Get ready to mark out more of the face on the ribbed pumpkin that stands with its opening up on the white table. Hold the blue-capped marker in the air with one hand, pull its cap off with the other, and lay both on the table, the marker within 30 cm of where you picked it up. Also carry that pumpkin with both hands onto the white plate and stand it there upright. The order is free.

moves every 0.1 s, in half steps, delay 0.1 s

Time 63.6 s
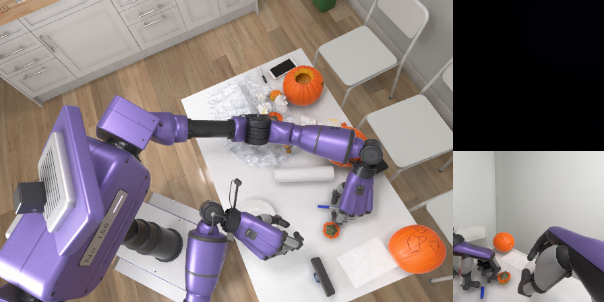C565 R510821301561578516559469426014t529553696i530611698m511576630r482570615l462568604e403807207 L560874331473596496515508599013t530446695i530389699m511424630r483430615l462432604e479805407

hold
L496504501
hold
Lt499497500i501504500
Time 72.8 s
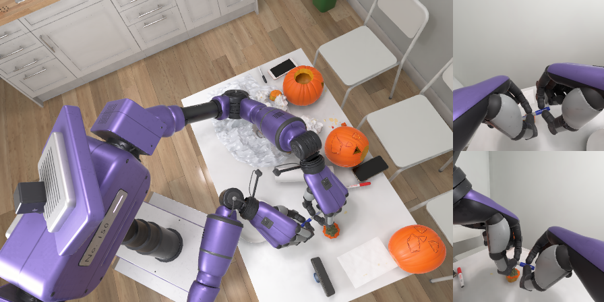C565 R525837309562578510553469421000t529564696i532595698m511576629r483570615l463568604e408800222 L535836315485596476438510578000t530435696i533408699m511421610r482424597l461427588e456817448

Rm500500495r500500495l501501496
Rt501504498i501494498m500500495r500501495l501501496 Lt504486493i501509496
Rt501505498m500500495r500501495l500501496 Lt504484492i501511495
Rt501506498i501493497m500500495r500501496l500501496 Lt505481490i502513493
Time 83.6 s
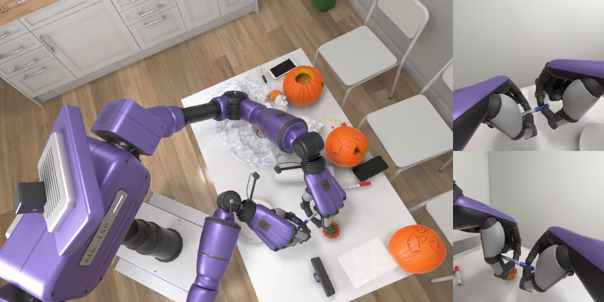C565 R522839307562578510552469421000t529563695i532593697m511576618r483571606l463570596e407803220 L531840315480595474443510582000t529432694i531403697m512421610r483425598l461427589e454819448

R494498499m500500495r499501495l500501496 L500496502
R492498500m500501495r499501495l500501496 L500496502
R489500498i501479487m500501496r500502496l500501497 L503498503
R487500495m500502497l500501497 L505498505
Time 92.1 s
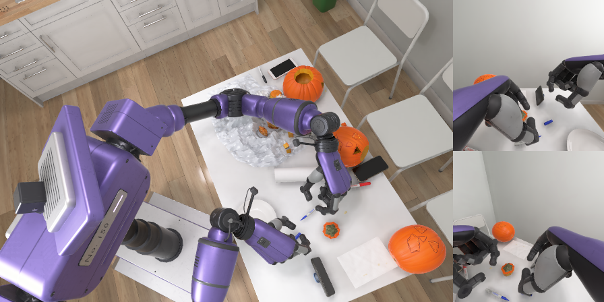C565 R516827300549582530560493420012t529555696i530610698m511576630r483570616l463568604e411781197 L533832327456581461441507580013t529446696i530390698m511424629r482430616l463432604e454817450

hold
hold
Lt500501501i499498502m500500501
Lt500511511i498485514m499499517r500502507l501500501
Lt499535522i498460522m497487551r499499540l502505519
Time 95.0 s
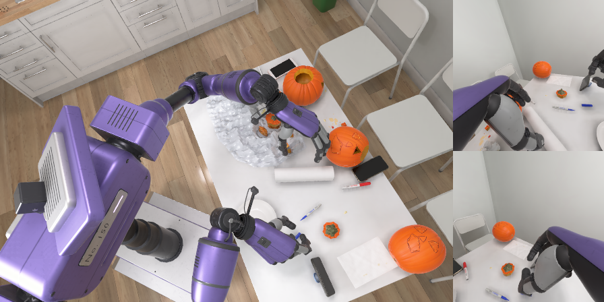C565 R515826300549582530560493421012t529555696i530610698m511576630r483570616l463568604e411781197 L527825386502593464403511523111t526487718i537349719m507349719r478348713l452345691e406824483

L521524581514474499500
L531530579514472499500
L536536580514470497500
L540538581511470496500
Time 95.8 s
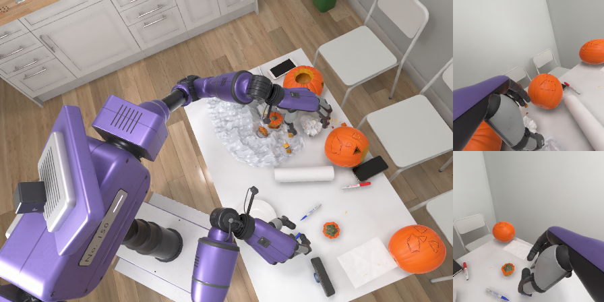C565 R516826300549582530560493421012t529555696i530610698m511576630r483570616l463568604e411781197 L542838421520596482403516480112t526487718i537349719m507349719r478348713l452345691e397830482

L523524548509480496500
L515516532508486498500
L506510517504492499500
hold
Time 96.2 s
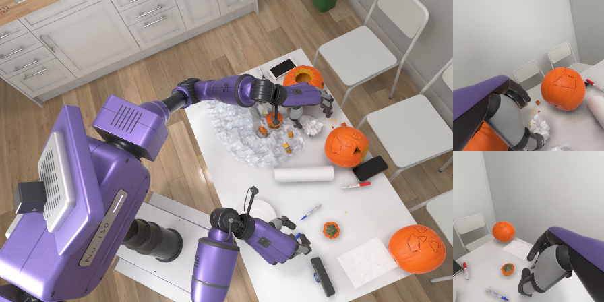C565 R516826300549582530560493421012t529555696i530610698m511576630r483570616l463568604e411781197 L547842430524596489407520469112t526487718i537349719m507349719r478348713l452345691e397831481

hold
hold
hold
L498498500
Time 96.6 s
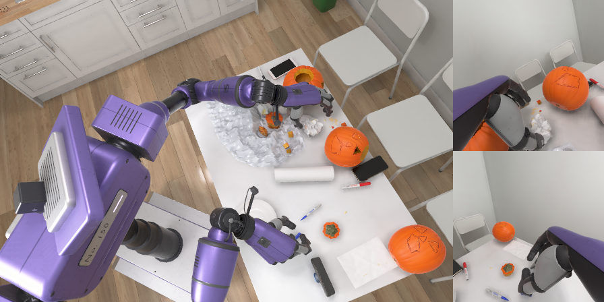C565 R516826299549582530560493421012t529555696i530610698m511576630r483570616l463568604e411781197 L547842431524596490407520468112t526487718i537349719m507349719r478348713l452345691e397831480

L498500500
L498506500
L498518500
L498532500e505506493
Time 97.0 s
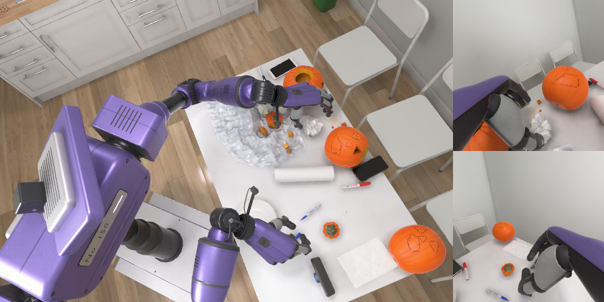C565 R516826300549582530560493421012t529555696i530610698m511576630r483570616l463568604e411781197 L547844431524597490407520468112t526487718i537349719m507349719r478348713l452345691e397832480

L498546500e500510490
L498554500e495516487
L497554503e497520484
L496548501e499518484
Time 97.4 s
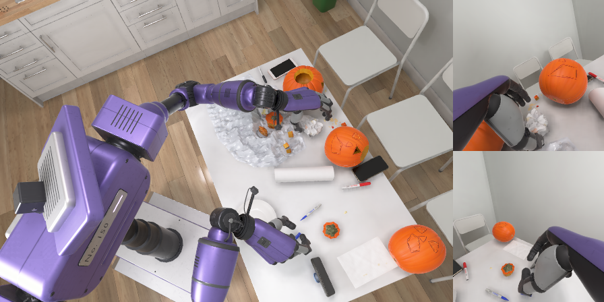C565 R516826300549582530560493421012t529555696i530610698m511576630r483570616l463568604e411781197 L547855431524597490407520468112t526487718i537349719m507349719r478348713l452345691e392835479

L496542501e501516485
L498530500
L498522500
L498514500
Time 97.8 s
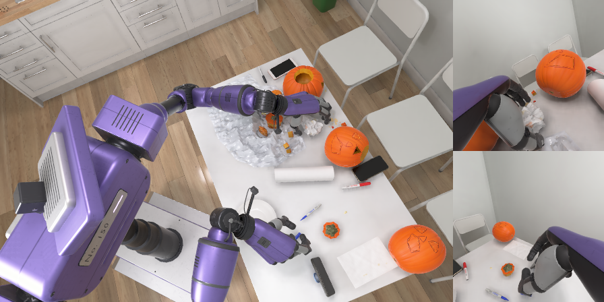C565 R516826300549582530560493421012t529555696i530610698m511576630r483570616l463568604e411781197 L547862431524597490407520468112t526487718i537349719m507349719r478348713l452345691e389837477

L496508501
hold
hold
hold
Lt500494500i500506500m500507500r500507500l500508500
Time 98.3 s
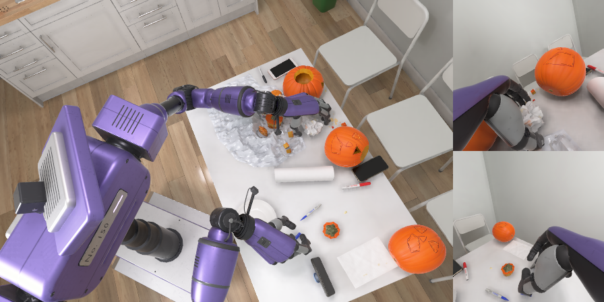C565 R516826300549582530560493421012t529555696i530610698m511576630r483570616l463568604e411781197 L547864431524596490407520468112t526487718i537349719m507349719r478348713l452345691e389838477

Lt500488500i500512500m500512500r500512500l500513500
Li500512500m500512500r500512500l500512500
Lt500490500i500512500m500512500r500512500l500512500
Lt500491500i500512500m500512500r500512500l500513500
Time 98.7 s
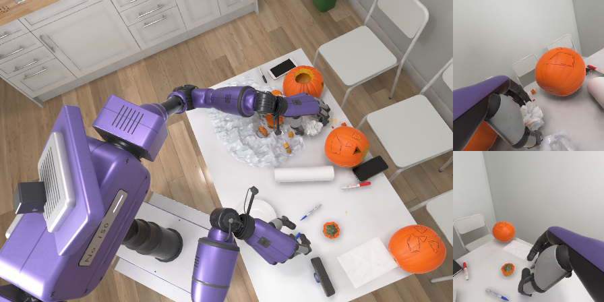C565 R516826300549582530560493421012t529555696i530610698m511576630r483570616l463568604e411781197 L547864431524597490407520468086t527475718i537363720m507363719r478362713l452361691e389838477

Lt500491500i500512500m500512500r500512500l500512500
Lt500491500i500512500m500512500r500512500l500512500
Lt500490500i500512500m500512500r500513500l500512500
Lt500490500i500513500m500512500r500513500l500512500
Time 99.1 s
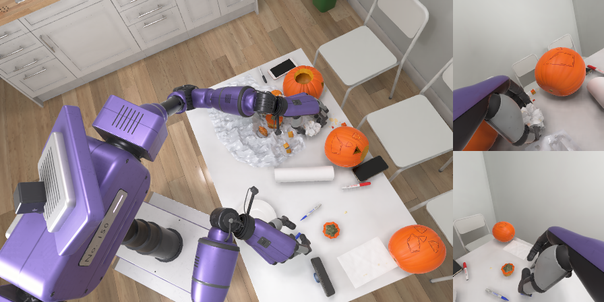C565 R516826300549582530560493421012t529555696i530610698m511576630r483570616l463568604e411781197 L547864431524597490407520468058t527463718i537379720m507379719r478378713l452378691e389838477

Lt500489500i500513500m500512500r500513500l500512500
Lt499489500i500513500m500512500r500513500l500511500
Lt499488500i500506500m500505500r500506500l500505500
Lt500488500i500506500m500506500r500505500l500503500
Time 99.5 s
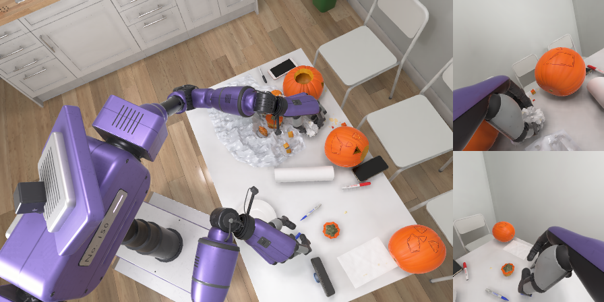C565 R516826300549582530560493421012t529555696i530610698m511576630r483570616l463568604e411781197 L547864431524597490407520468030t526449718i537394720m507394720r478394713l452391691e389838477

Lt500498499i500503499m500502499r500506500l500505500
Lt501496498i500507499m500505499r500509500l500508500
Lt501492497i500509498m500506499r500508500l500508500
Lt501489497
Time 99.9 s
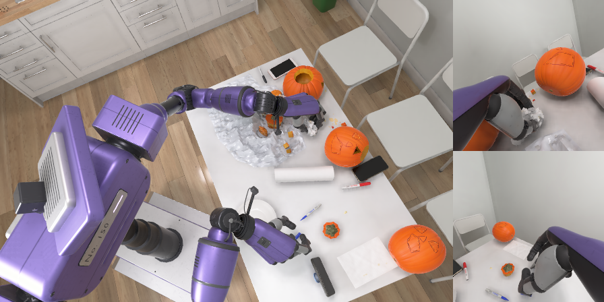C565 R516826300549582530560493421012t529555696i530610698m511576630r483570616l463568604e411781197 L547864431524596490407520468016t527442716i537401719m507399719r478402713l451399691e389838477

Lt500492499
Li500502500
Li500502500m500501500r500501500l500501500
Lm500502500r500502500l500502500
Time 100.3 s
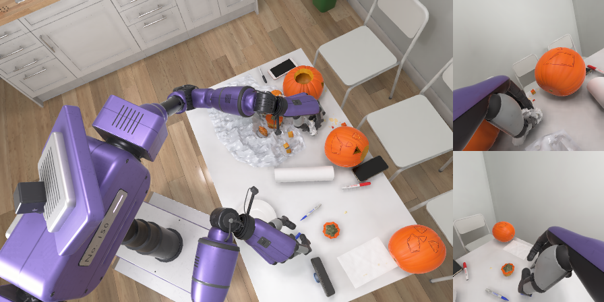C565 R516826300549582530560493421012t529555696i530610698m511576630r483570616l463568604e411781197 L547864431524597490407520468005t527434715i537405718m507402718r478404713l451401691e389838477

Lt500502501i500501500r500503500l500503500
Lt500503501i500500501
Lt500503501r500502499l501502500
hold
Lr500502500l500502500
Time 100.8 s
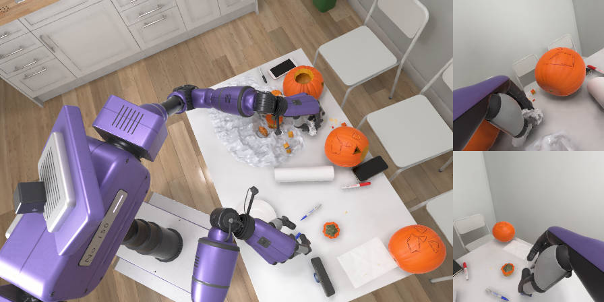C565 R516826300549582530560493421012t529555696i530610698m511576630r483570616l463568604e411781197 L547864431524596490407520468007t527438717i537406719m507403718r478409713l452405691e389838477

Lt500501501m500501501
L498496500t500502501
L498488500
L498476500t500499500i500501500m500501500r500501500l500501500
L498460500t500499500
L498444500r500501500
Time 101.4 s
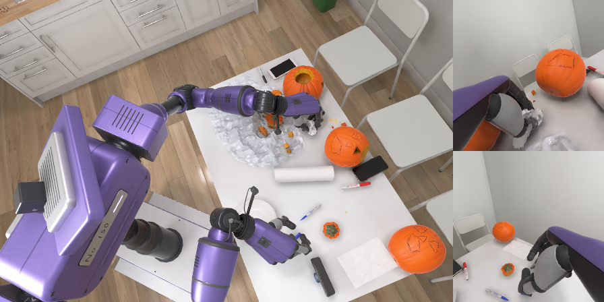C565 R516826300549582530560493421012t529555696i530610698m511576630r483570616l463568604e411781197 L547861431525596490407520468007t526439717i537406719m507404719r478410713l451406691e390837477

L498426500m500501500r500501500l501501500
L494418499500502500500e552466515
L487420495500506500500e545462521
L472434485500514502500i500501500
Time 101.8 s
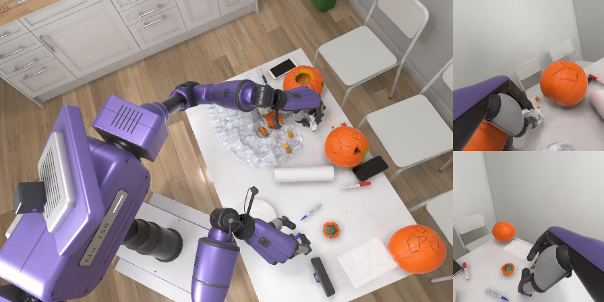C565 R516826300549582530560493421012t529555696i530610698m511576630r483570616l463568604e411781197 L547845431525596490407521469006t526438717i537407719m507405719r478411713l452407691e395832481

L456450475500522502500
L440468466500530502500r500501500
L423482455498538500500t500499500m500501500
L413492449498542500500
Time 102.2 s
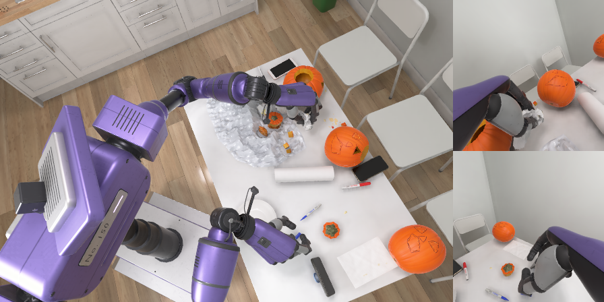C565 R516826300549582530560493421012t529555696i530610698m511576630r483570616l463568604e411781197 L536836425523596487403521486006t526438717i537407719m507405719r478411713l452408691e388830484

L407498446498544502500l500501500
L407500446499546504500
L408500444497546505500
L408500444497546505500i500501500
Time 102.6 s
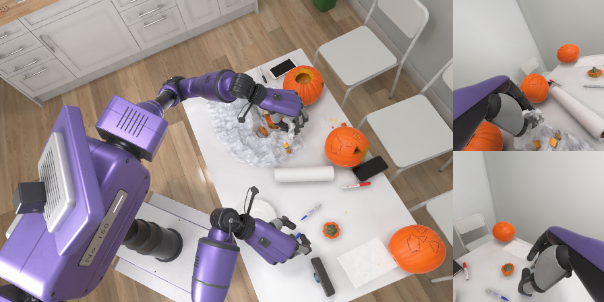C565 R516826300549582530560493421012t529555696i530610698m511576630r483570616l463568604e411781197 L517836413519596481404522518005t527438717i537407719m507406719r478412713l452408691e374830486

L408498444497546505500
L409498446497546505500
L409498446497546505500t500499500m500501500
L408498444497546507500
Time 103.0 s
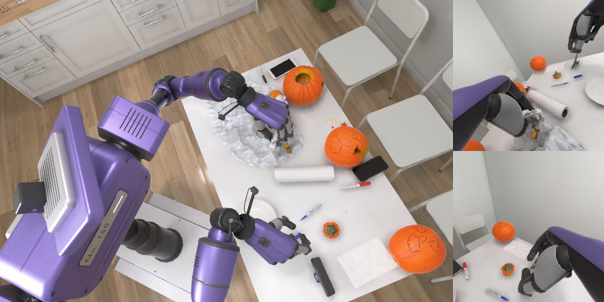C565 R516826300549582530560493421012t529555696i530610698m511576630r483570616l463568604e411781197 L498835401512596476415522548005t527438717i537408719m507406719r478412713l452408691e366829488

L408498442497546507500
Rm499500500 L408498444497546507500
L411500445497546505500i500501500
L415504449499544504500
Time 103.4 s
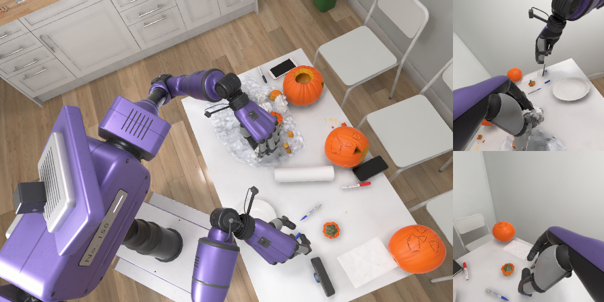C565 R516826300549582530560493421011t529555696i530610698m510576630r483570616l463568604e411781197 L478835389503597474435521573004t527437718i537408719m508407719r478412713l452408691e364827489

L427516454499538504500
Ri501500500 L441528463497530507500t500499500m500501500
L458546476497520507500
L475560489497512505500
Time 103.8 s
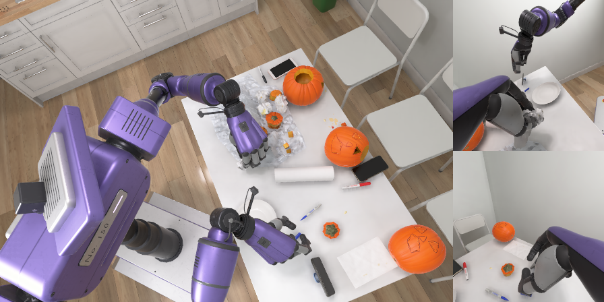C565 R516826299549582530560493421011t529555696i531610698m510576630r483570616l463568604e411781197 L464840380495597475455520587003t527437718i537409719m508407720r478412713l452408691e364826490

L487568495i500501500
L494568499t500499500
L497564503
L498554502m499501500
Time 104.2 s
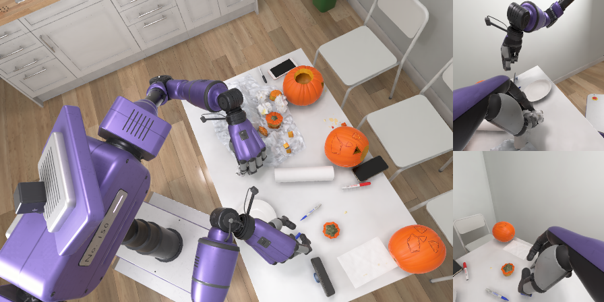C565 R516826300549582530560493421011t529555696i532610698m510576630r483570616l463568604e411781197 L462854378492596475458520589002t527437718i537409719m508408720r478412713l452408691e358829487

Ri499500500 L498540502
L496526501t500499500i500501500
L498512500t500498500
L498504500
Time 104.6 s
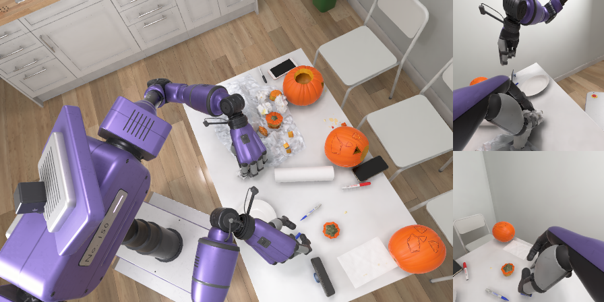C565 R516826300549582530560493421011t529555696i531610698m510576630r483570616l463568604e411781197 L462862378492596474458520588001t527436718i537409720m507408720r478412713l452408691e356830486

Li500502500m500501500
hold
Lt499498500m500502500
L498500500
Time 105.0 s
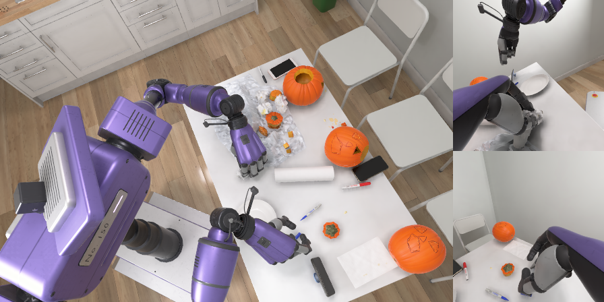C565 R516826300549582530560493421011t529555696i531610698m510576630r483570616l463568604e411781197 L462862378493596474458520588000t527435718i537410720m507409720r478412713l452408691e355830485

Li500502499
Lt500497499m501502499
L498500502
hold
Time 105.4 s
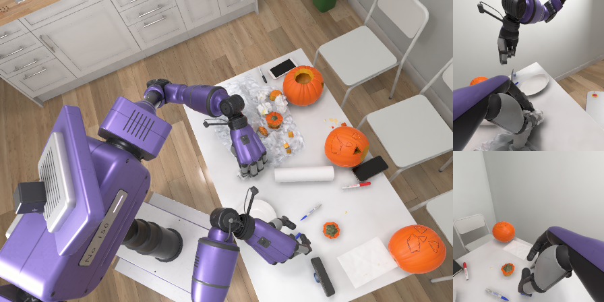C565 R516826300549582530560493421011t529555696i531610698m510576630r483570616l463568604e411781197 L462863378493596474458520588000t526435718i537410720m507411719r478412713l452408691e355830485

Li500503500
hold
hold
hold
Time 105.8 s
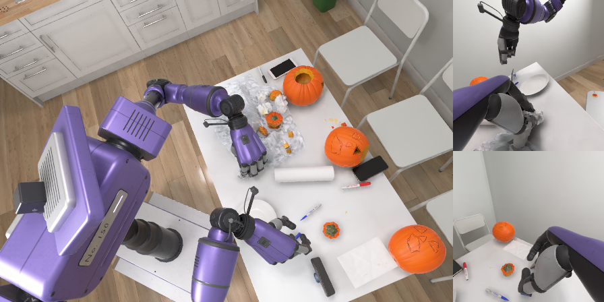C565 R516826300549582530560493421011t529555696i531610698m510576630r483570616l463568604e411781197 L462863379493596474458520588000t526435718i537412720m507412719r478412713l452408691e355830485

hold
Lt500504500i500491502m499491501r499491501l498492502
Lt500521501i500475503m499472502r499477502l497476503
Lt500536500i500455500m500456500r499458501l498460501
Lt500534500m500465500r501467500l501468499
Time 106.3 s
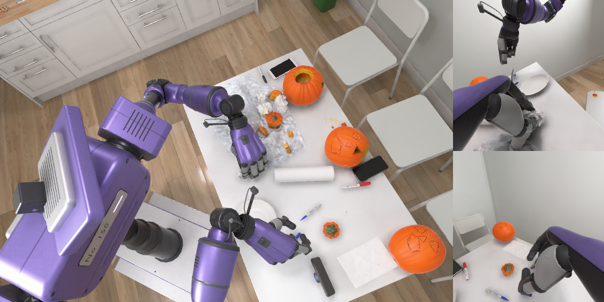C565 R516826300549582530560493421011t529555696i531610698m510576630r483570616l463568604e411781197 L462863379493596474458520588043t526455719i537388723m507384720r477387715l449384694e355830485

Lt500520499m500478499r502483498
Lt500506499i500490498r501489498l502487498
Li500495499
hold
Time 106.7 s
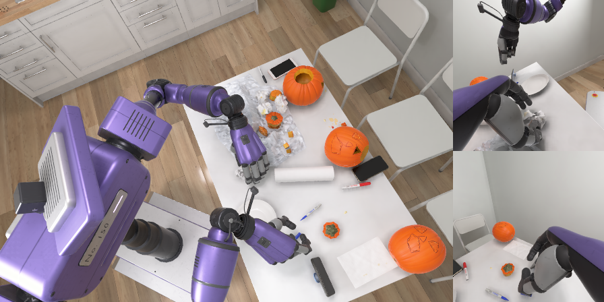C565 R516826300549582530560493421011t529555696i531610698m510576630r483570616l463568604e411781197 L462863379493596474458520588085t526474718i537363719m507362719r478364713l452360691e355830485

Lr500498500
hold
hold
hold
Ri501500500
Rm499500500
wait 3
Rm501500500
L496494501
Rm500501500 L496486501
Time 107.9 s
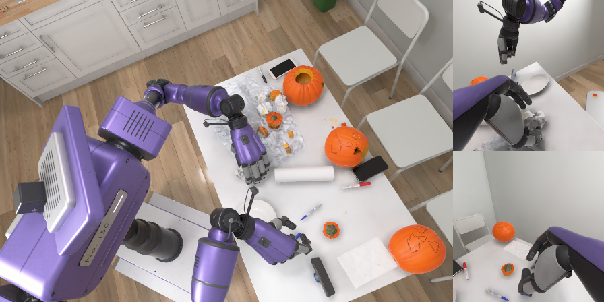C565 R516826300549582530560493421011t529555696i532610698m509576630r483570616l463568604e411781197 L462863379493596474458520588085t526474718i537363719m507362719r478362713l452358691e355830485

L498470500
Ri499500500m500500501 L498454500
L498434500
Rm501500500 L498418500
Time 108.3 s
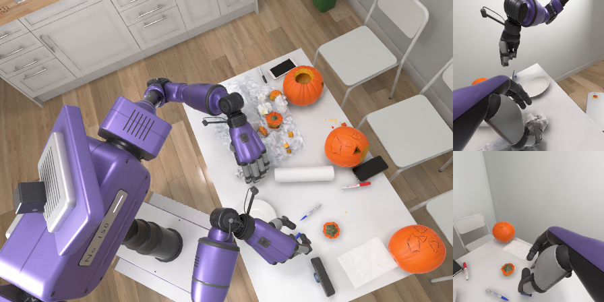C565 R516826300549582530560493421011t529555696i532610698m509576630r483570616l463568604e411781197 L462855379493596474458521588085t526474718i537363719m507362719r478362713l452358691e358829487

Ri499499500 L498406500
Rm501500500 L500404500
Ri499499500 L498422498
L498448498
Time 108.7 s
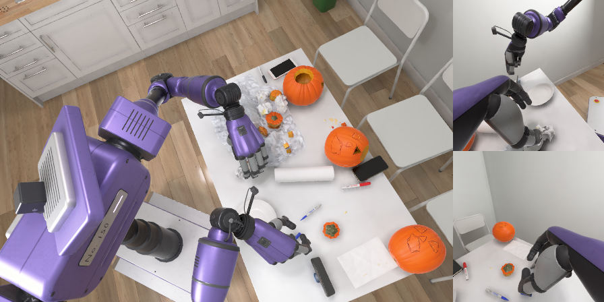C565 R516826300549582530560493421011t529555696i531610698m511576630r483570616l463568604e411781197 L462836379494597474457521588085t526474718i537363719m507362719r478362713l452358691e367824491

L498474500
hold
hold
hold
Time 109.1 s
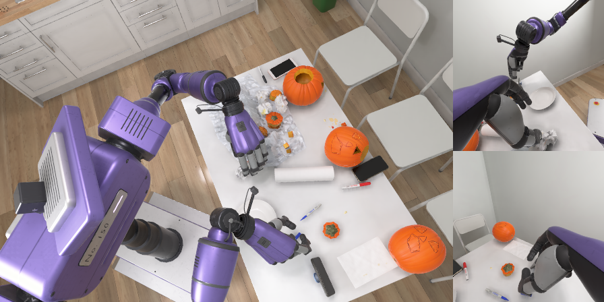C565 R516826300549582530560493421011t529555696i530610698m511576630r483570616l463568604e411781197 L462831378493596475458520588085t526474718i537363719m507362719r478362713l452358691e370823492

hold
Lt500505501i500492500m500498500
Lt499524500i500471497m500482499r500491500l500497500
Lt496545495i500457493m500461494r500472498l499481496
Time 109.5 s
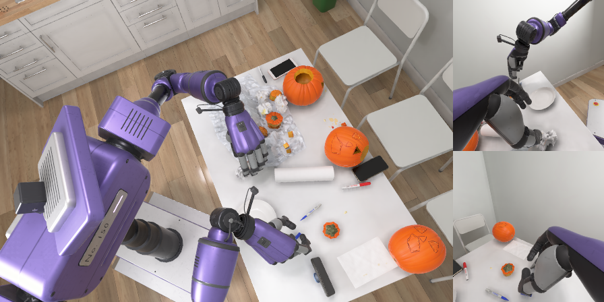C565 R516826300549582530560493421011t529555696i530610698m511576630r483570616l463568604e411781197 L462832378493596474458520588102t526482718i537351719m507357719r478360713l452357691e370823492

Lt502554488i500444483m500443486r500448490l500467491
Lt505543486r500447486l499454480
Lt503524488i500477489l502467483
Lt497510493m501488494r500482492l501480487
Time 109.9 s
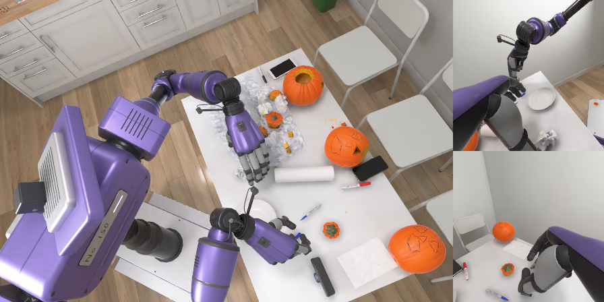C565 R516826300549582530560493421011t529555696i530610698m511576630r483570616l463568604e411781197 L462832378493596474458520588168t529540704i537296702m506301706r478300700l451309673e370823492

Lt498504497i500498499r500492496l500487490
Ll499491492
Rt513507502i499510503m500501504r500500501 Ll499494495
Rt554532498i498552512m498511545r500497518l501499505
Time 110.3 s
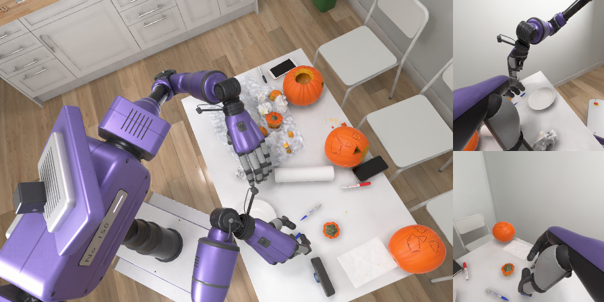C565 R516826300549582530560493421011t532557697i530612699m511576631r483570616l463568605e411781197 L462832378493596474458520588168t527543701i537294701m507293702r478292696l451296662e370823492

Rt578563480i500603498m494578588r495533576l496507542
Rt567586454i514615473m497657564r485618588l483559576
Rt521590438i510577465m501674496r487674534l474625552
Rt489564453i514530479m500610458r493636482l472628504
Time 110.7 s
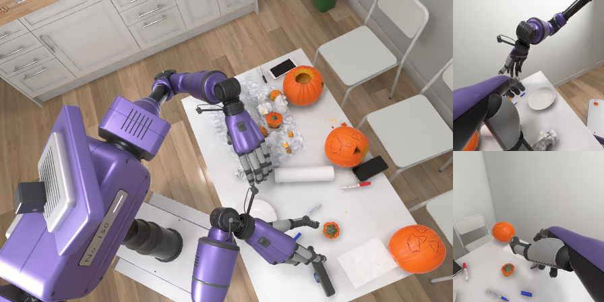C565 R516826299549582529560492420058t620648654i539738682m507728710r470685710l452631683e411781197 L462832378493596474458520588168t527544701i537294701m507293702r478292696l451296662e370823492

Rt487531474i508513487r500560469l480576474
Rt486510494m499509491r500517485
Rt492504499r500510490l497512488
R498496502502500502500r500508492e499498494 L499494506498498500500
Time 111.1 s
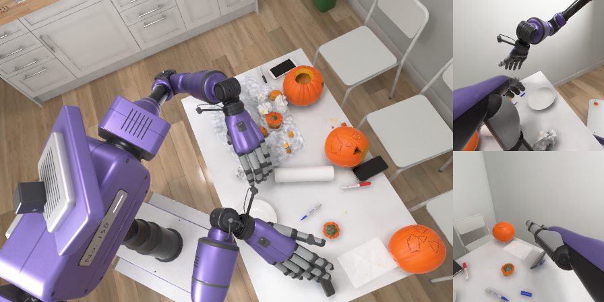C565 R516826300549582530560493421052t599681630i547751670m508768679r469750674l431709655e411781197 L462832378493596474458520588168t527544701i537294701m507293702r478292696l451296662e370823492

R499492506506498501500t498501500r500504496e500488490 L501490514498494502500
R499486513511498502500e501478484 L504484530495486507500
R499480516517496504500e498486482 L507478543492478512500
R501474522524496505500e495488477 L513470559492470518500
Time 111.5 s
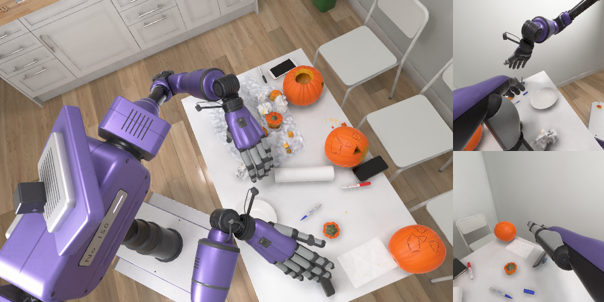C565 R516824302547580537561500421051t597682630i547751670m508768679r469754670l430715649e411777195 L463828384492595470448521583168t527544701i537294701m507293702r478292696l451296662e365825490

R502470528528494506500e494484471 L517462572490466522500
R501466533532494505500e496478470 L519456580489462525500
R501464533534494507500e492496471 L518458584489460527500
R501464535534494507500e489518478 L518456582489460527500
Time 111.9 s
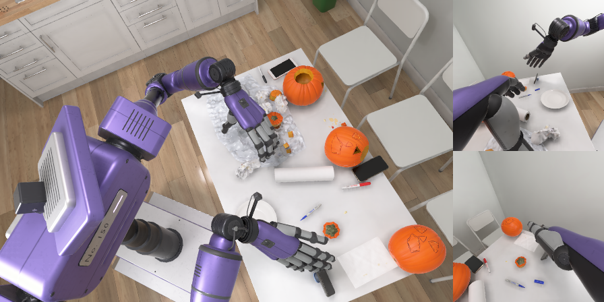C565 R516818310541572556564521426051t597682630i547751670m508768679r469754670l430715649e410773190 L467820399487590458423518562168t527544701i537294701m507293702r478292696l451296662e357826489

R501464535534494505500 L518456582489462527500
R501468535534494505500 L518458584489462525500
R501466535536494505500e486530481 L518458584491460524500
R501468535536494505500e486528483 L518456582491460526500
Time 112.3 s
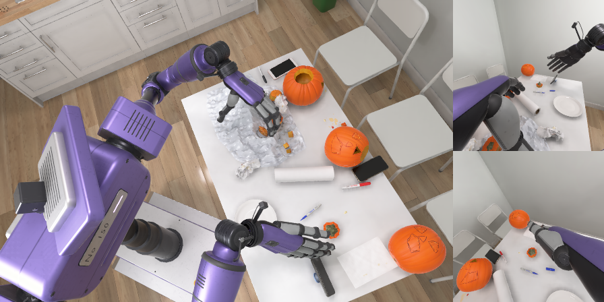C565 R517810319535558574565542436051t597682630i547751670m508768679r469754670l430715649e408778187 L471811416486582445406507533168t527544701i537294701m507293702r478292696l451296662e352824490

R501466535535494503500e488534490 L518454582489462525500
R502470536536496505500e487546497 L518456584489462525500
R502470538536496505500 L516458585489462525500
R500468539536496505500 L515456581489460525500
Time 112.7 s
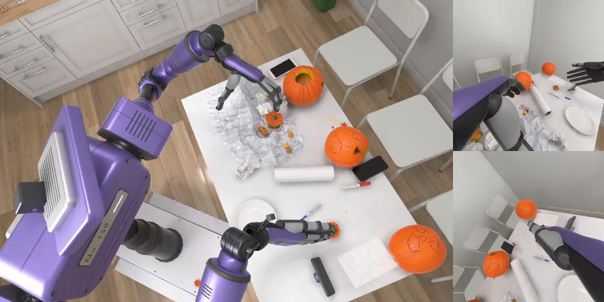C565 R517802328529539588564560452051t597682630i547751670m508768679r469754670l430715649e406785186 L475801433491574433401491503168t527544701i537294701m507293702r478292696l451296662e351819493

R500468539534496505500 L515458581490460522500
R499468541534498505500 L521466579494462520500
R497466546534500507500e491544524 L530476575497462515500e519450531
R496466548535502509500e497520517 L543490568500462510500
